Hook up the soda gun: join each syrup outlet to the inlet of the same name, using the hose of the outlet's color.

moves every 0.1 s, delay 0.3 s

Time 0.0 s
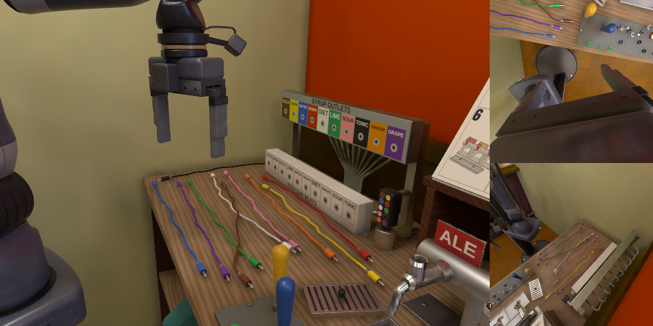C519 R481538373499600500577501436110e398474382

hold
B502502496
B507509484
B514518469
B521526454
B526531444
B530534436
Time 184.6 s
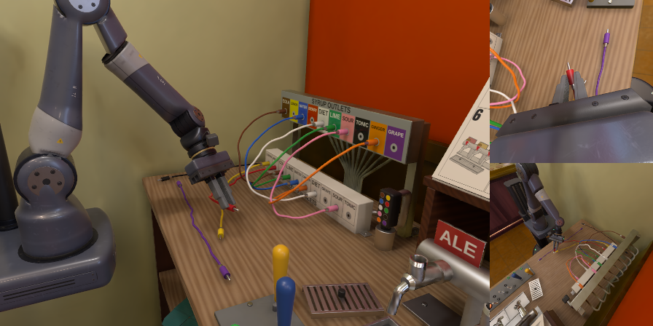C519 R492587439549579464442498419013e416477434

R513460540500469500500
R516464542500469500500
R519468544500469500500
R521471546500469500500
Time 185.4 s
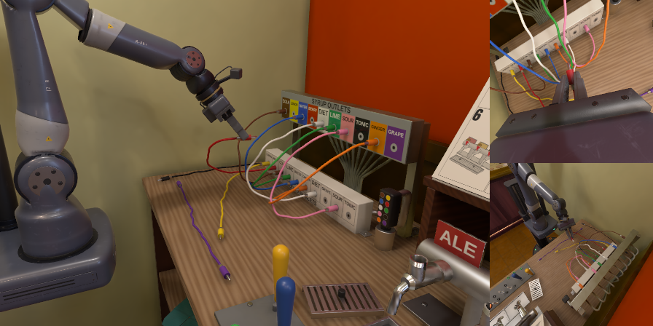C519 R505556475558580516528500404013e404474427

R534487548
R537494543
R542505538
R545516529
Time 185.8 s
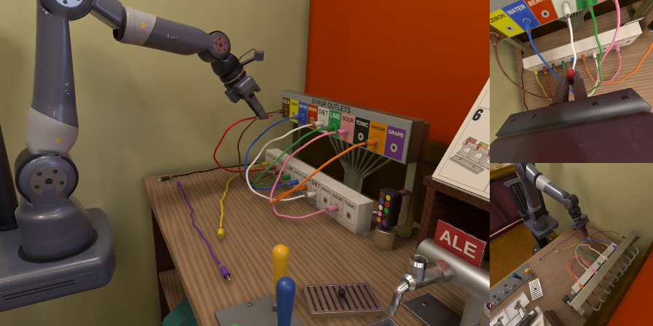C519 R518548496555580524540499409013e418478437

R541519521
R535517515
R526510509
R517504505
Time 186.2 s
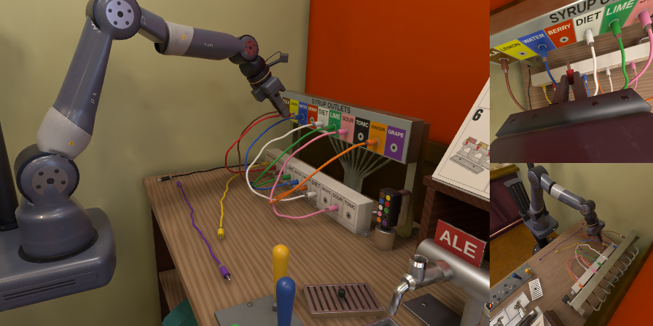C519 R537553510555580524540499409013e436488450

R508500502
hold
hold
hold
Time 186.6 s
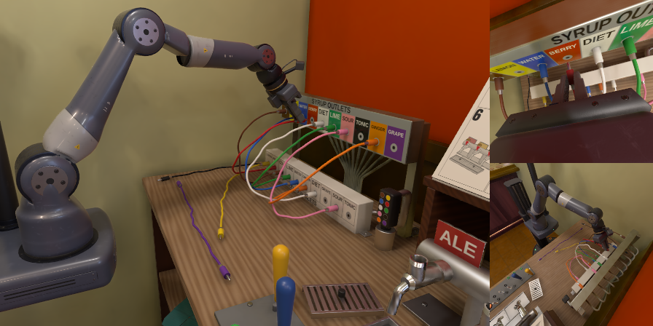C519 R546557514555580524540499409013e444494454

hold
R501499499
R504499500
R505499500
R504499501
R505498502501500500500
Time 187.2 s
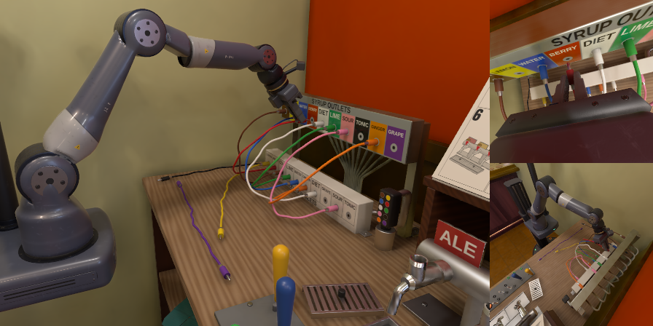C519 R546556514556580524540499408013e444495454

R507499503
R509498503
R511497504501500498500
R511497504
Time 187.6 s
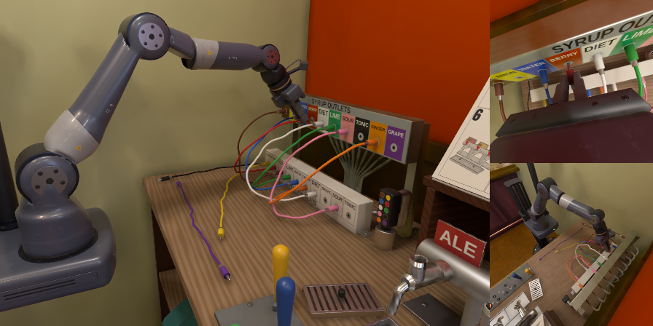C519 R549557515555580524540500408013e447497456

R512497505
R514497506
R513497506502500496500
hold
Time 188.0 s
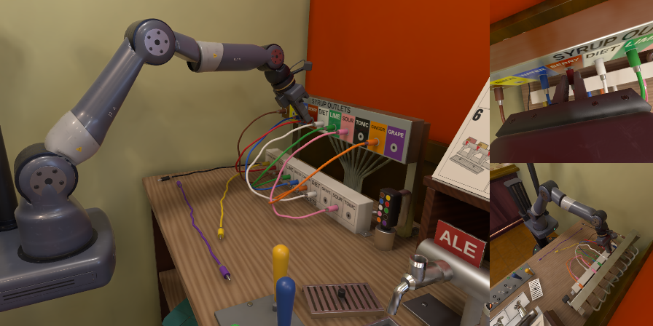C519 R551557516554581523540500408013e449500457

hold
hold
R504498501
R497498498502499496500
R496497498
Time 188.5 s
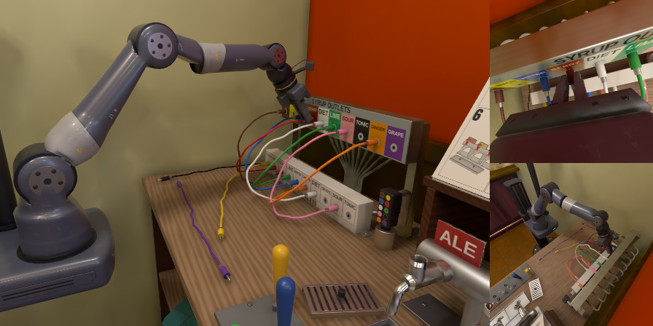C519 R552557516553581523540499408013e450501458

R496497498501500499500
hold
hold
R498497499500500500513
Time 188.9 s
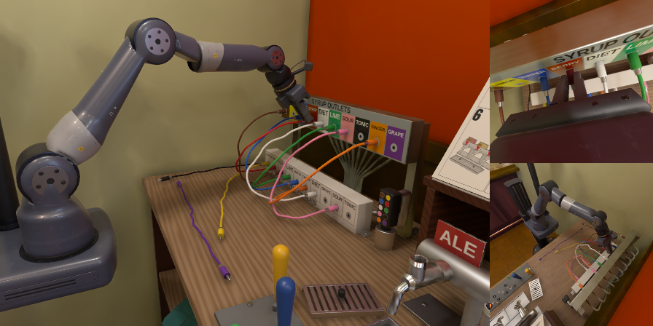C519 R552557516555580525541500409013e448498456

hold
R498497499
hold
hold
hold
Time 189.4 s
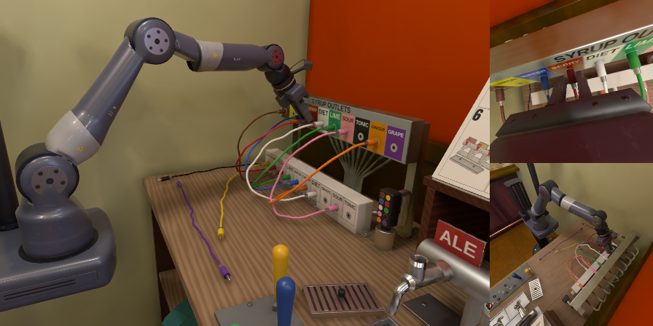C519 R551556516555580524541500409026e448498456

hold
R494490496
R486481491500501500500
R474476478500506500500
R464480465500513500500
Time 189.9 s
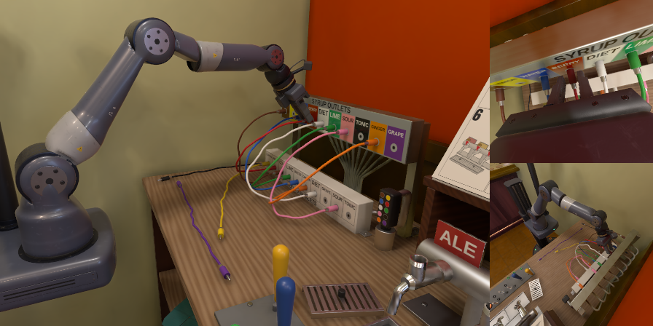C519 R551556516555580524541500409026e447497456

R457486456500521500500
R455494452500528500500
R455499449500531500500
R456502449499531501500
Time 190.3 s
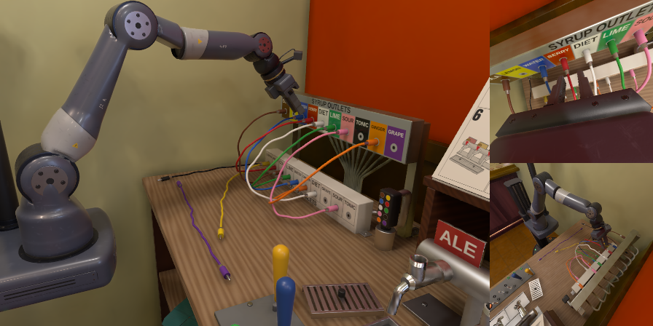C519 R539547505558579517528500404026e433485448

R455504448499532501500
R455507448499533501500
R457512448500532500500
R458519449500532500500
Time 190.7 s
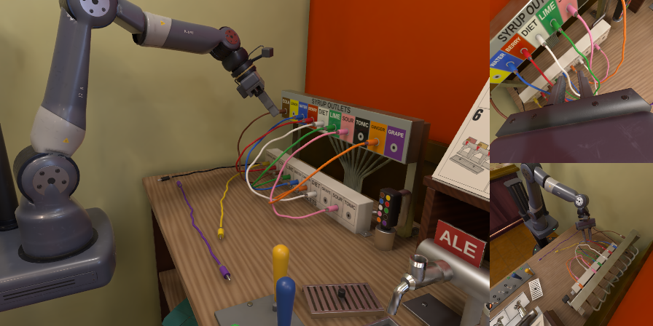C519 R519547484560579489483499401026e417478439

R461529451499533501500
R468537456499532501500
R475548462499533501500
R481553469500531501500
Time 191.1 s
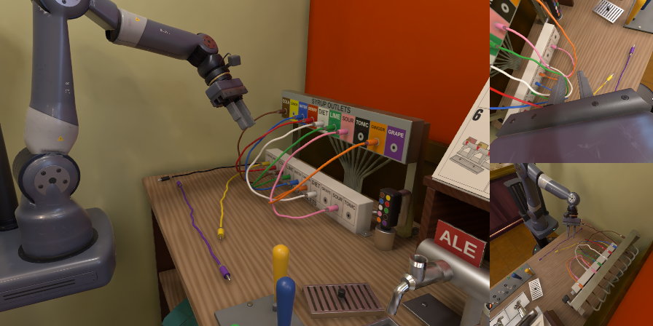C519 R500554462549579463440500420026e411476434

R485558473500531501500
R488557478500530501500
R491551485500523500500
R494544490500516500500
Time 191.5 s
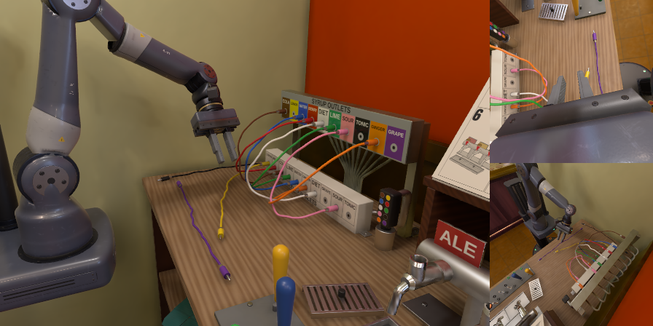C519 R490575446525579444410499457026e422479441

R496532494500509500500
R499521498
R499510499
hold
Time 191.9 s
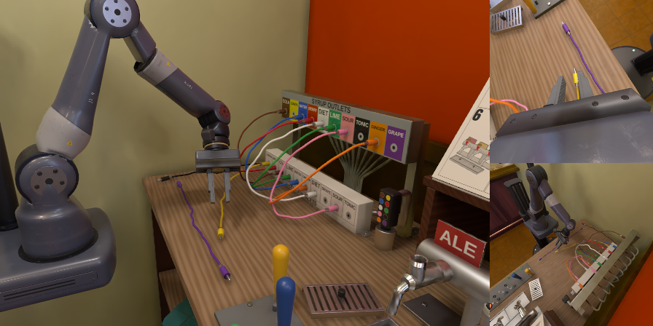C519 R486596440506579439401498487026e436487447

hold
R500499500
hold
hold
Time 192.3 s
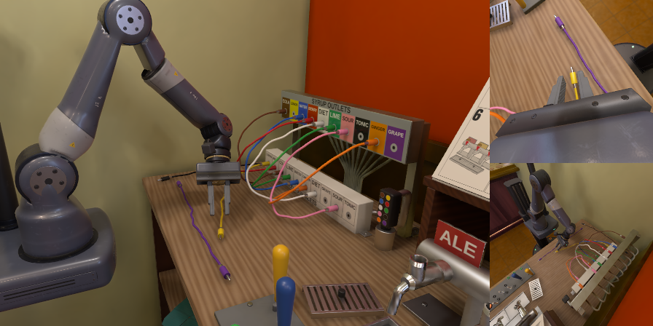C519 R486600440506579439401498488026e437488448

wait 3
R501504499500501500494
R501508499500503500500
R500514498500505500500
R499519497500506500500
R500518498
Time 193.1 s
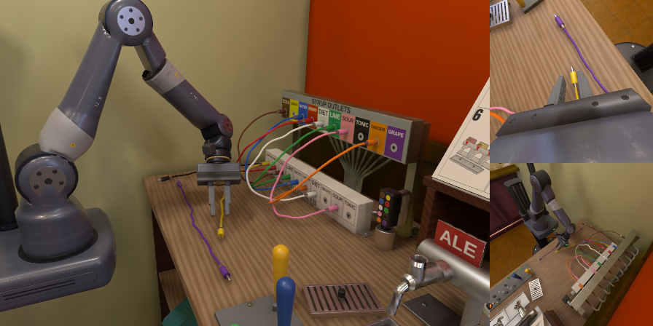C519 R487602440505579439400498490020e439489449

R501515498
R500510498
R499506499
hold
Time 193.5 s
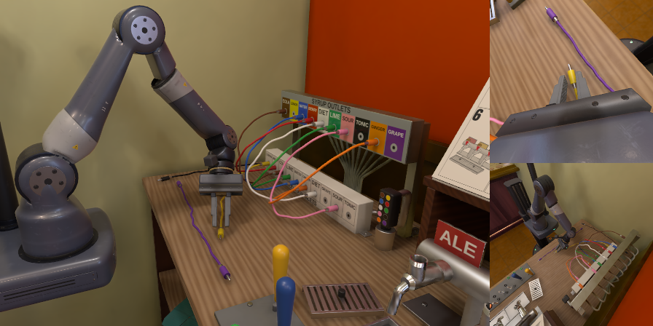C519 R487609439501579438400498496020e445494451

R500501499
R500500499500501500480
hold
hold
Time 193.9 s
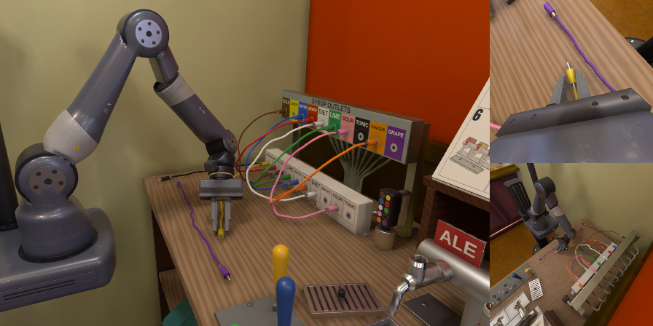C519 R487611439501579438400498496020e446495452

hold
hold
hold
R499489500
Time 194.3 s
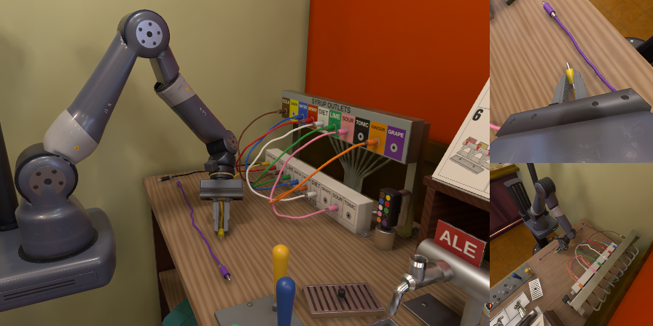C519 R487611439501579438400498496013e446495452

R500476502500498500500
R503462509500492500500
R506452518500485500500
R508449529500479500500
R510451536500474500500
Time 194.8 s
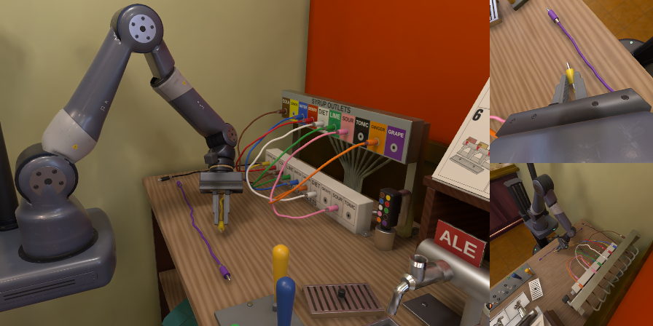C519 R488602441504579439400498491013e440490450

R512454542500471500500
R512457545500470500500
R513461548500471500500
R514462551501471500500
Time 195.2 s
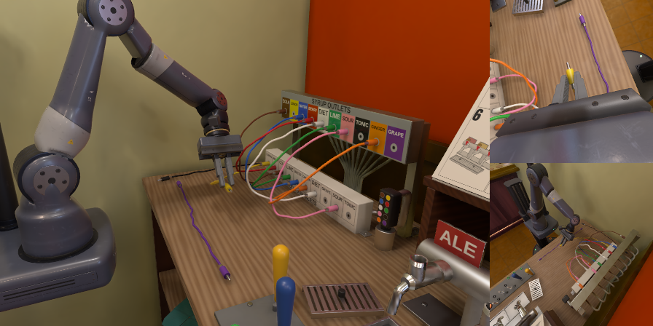C519 R492581457526579445411498455013e425482447

R514466552501471500500
R513468553500470499500
R514469557500470499500
R514471558501470500500
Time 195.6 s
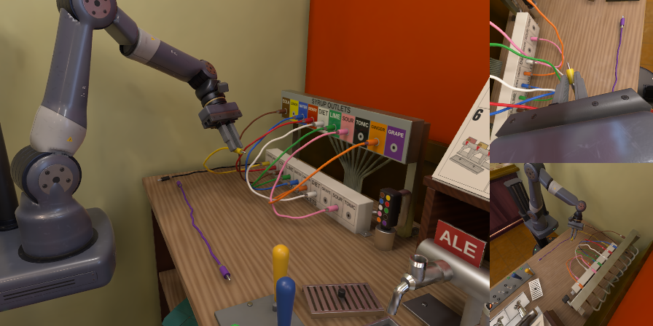C519 R498565479547579461439498421013e419480447

R515475558501470500500
R517478558501470500500
R521483558501470500500
R527490556501471499500
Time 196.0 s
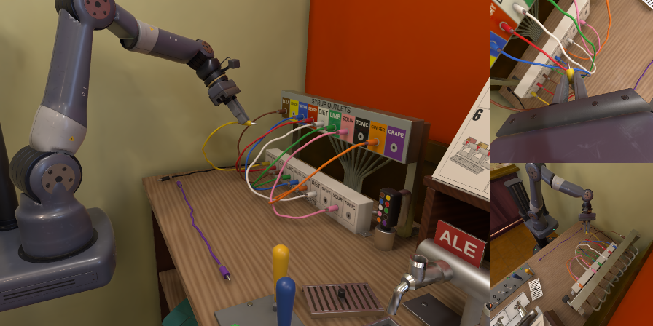C519 R505552505559579486480498402013e418481450

R535503547501472499500
R541515536501475500500
R543521525501482500500
R539519517501491500500
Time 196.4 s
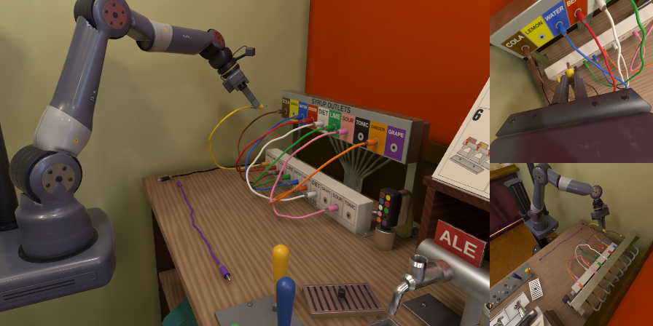C519 R516548529560579513524499403013e427487458

R529512510500497500500
R518506505500499500500
R508501501
R503500499
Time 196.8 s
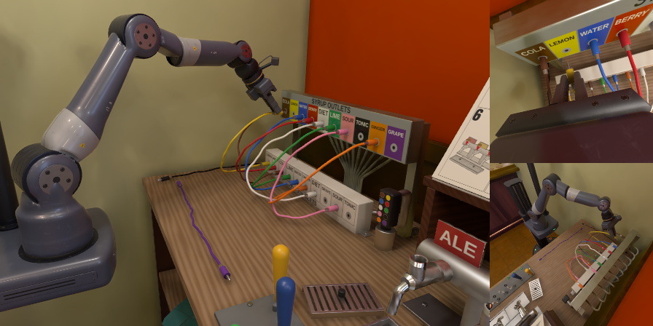C519 R532556539556580524540499409013e440498466

hold
hold
hold
hold
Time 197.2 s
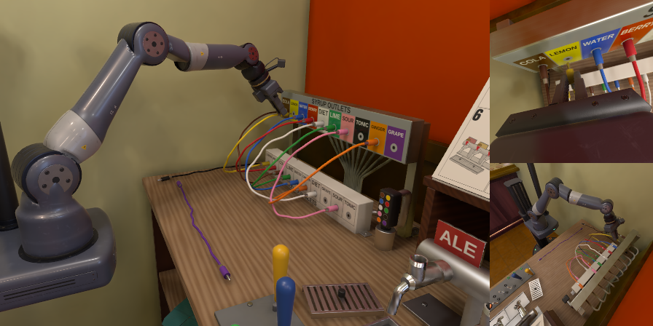C519 R535556540556579524541499409013e442500467

R498499498
R498498497
hold
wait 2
R502499500
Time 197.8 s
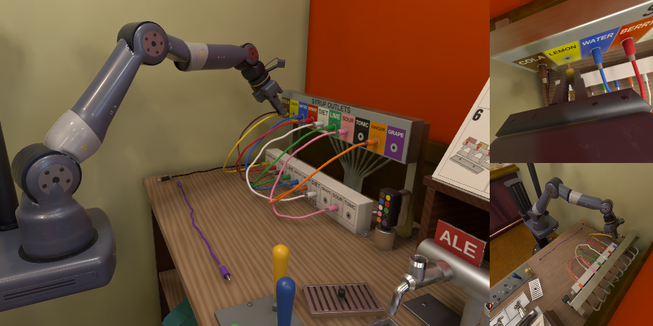C519 R535556539556579524541499409013e441499466

R504500501501500499500
R505500501
R505499501
R506499501
R507499502
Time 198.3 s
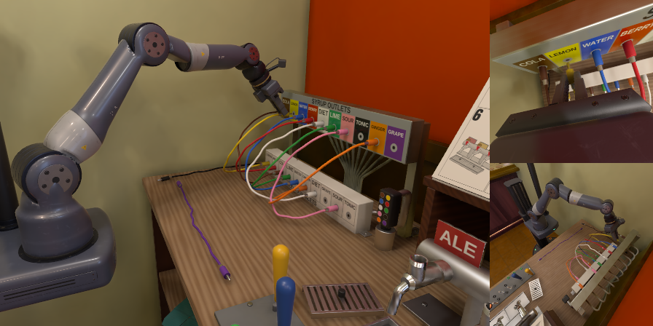C519 R536556540556579525541499409013e442500467

R508498503500500499500
R510498504
R511498505501500498500
R513499505
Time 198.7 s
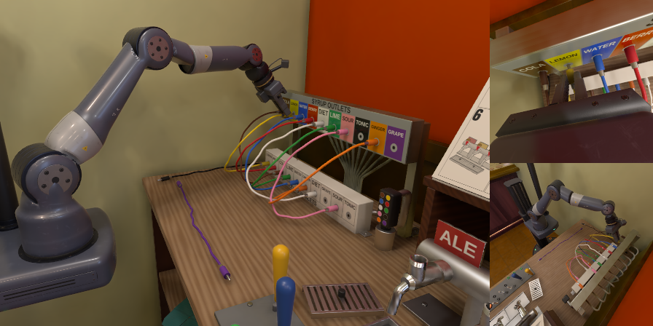C519 R538556541556579524540499409013e445504469

R514499506
R512499505
R512499505
hold
